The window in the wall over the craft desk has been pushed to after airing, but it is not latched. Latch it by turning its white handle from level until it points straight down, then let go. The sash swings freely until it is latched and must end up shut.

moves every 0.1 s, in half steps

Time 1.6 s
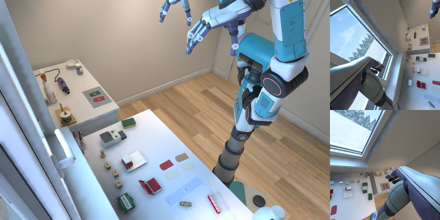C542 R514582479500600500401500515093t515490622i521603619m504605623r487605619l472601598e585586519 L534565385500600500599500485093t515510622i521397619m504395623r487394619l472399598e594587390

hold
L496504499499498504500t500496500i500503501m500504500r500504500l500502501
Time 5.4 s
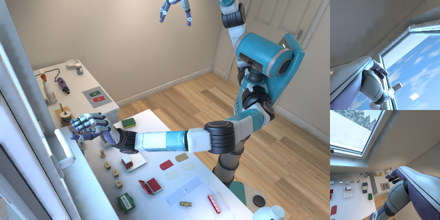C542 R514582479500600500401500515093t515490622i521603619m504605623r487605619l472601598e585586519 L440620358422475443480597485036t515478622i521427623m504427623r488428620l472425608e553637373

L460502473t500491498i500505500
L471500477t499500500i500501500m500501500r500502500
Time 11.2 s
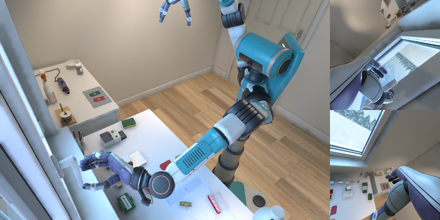C542 R514582479500600500401500515093t515490622i521603619m504605623r487605619l472601598e585586519 L453644337407500463537500407051t515485621i521418623m504420623r487420620l473419606e567616373

L573500553t500510501i500491500m500491500r500491500l499492498e600448477
L582498560t500508500i500490499m500490500r500490500l499491497e611460470
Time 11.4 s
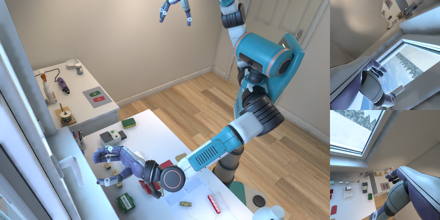C542 R514582479500600500401500515093t515490622i521603619m504605623r487605619l472601598e585586519 L461644343407500463537500407062t515490622i521412623m504415623r487414620l472414605e578610370

L584498560t500506500i500494499m500494500r500494500l500494498e606470477
L575498555i500498500e595484482
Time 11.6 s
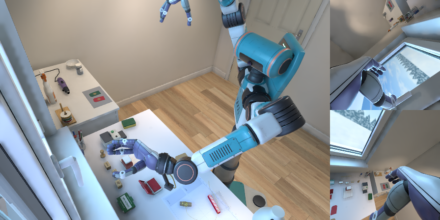C542 R514582479500600500401500515093t515490622i521603619m504605623r487605619l472601598e585586519 L471644350407499463537500407070t515494622i521408622m504410623r487410620l472410604e590606367

L560500545i500502500e577492486
L542502531
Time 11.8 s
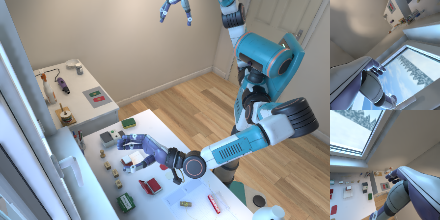C542 R514582479500600500401500515093t515490622i521603619m504605623r487605619l472601598e585586519 L477644355407500463537500407070t515495622i521409622m504410623r487410620l472409604e599606365

L527500519
L513500508
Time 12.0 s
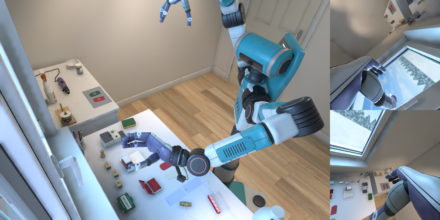C542 R514582479500600500401500515093t515490622i521603619m504605623r487605619l472601598e585586519 L479644356407500463537500407070t515495622i521410622m504410623r487410620l472409604e602605365

hold
hold
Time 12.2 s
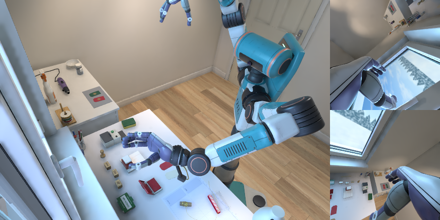C542 R514582479500600500401500515093t515490622i521603619m504605623r487605619l472601598e585586519 L479644356407500463537500407069t515495622i521410622m504410623r487410620l472409604e603605366

hold
hold
L500496502
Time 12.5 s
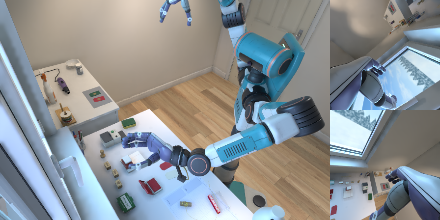C542 R514582479500600500401500514093t515490622i521603619m504605623r487605619l472601598e585586519 L479644356407500463537500407069t515495622i521410622m504410623r487410620l472409604e603605366

hold
hold
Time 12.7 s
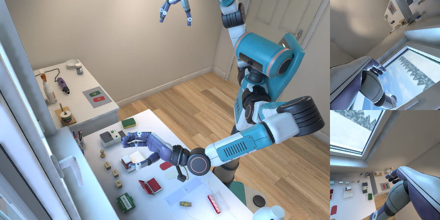C542 R514582479500600500401500515093t515490622i521603619m504605623r487605619l472601598e585586519 L479644356407500463537500407069t515495622i521410622m504410623r487410620l472409604e603604366

hold
hold
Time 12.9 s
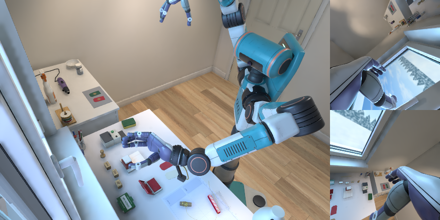C542 R514582479500600500401500515093t515490622i521603619m504605623r487605619l472601598e585586519 L479644356407500463537500407069t515495622i521410622m504410623r487410620l472409604e603604366

hold
hold
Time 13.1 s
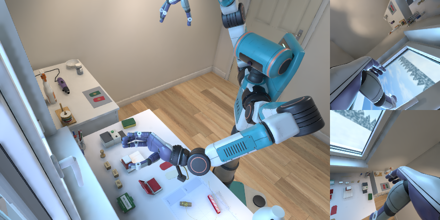C542 R514582479500600500401500515093t515490622i521603619m504605623r487605619l472601598e585586519 L479644356407500463537500407069t515495622i521410622m504410623r487410620l472409604e603604366

hold
hold
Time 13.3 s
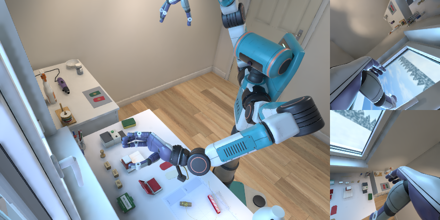C542 R514582479500600500401500515093t515490622i521603619m504605623r487605619l472601598e585586519 L479644356407500463537500407069t515495622i521410622m504410623r487410620l472409604e603604366

done
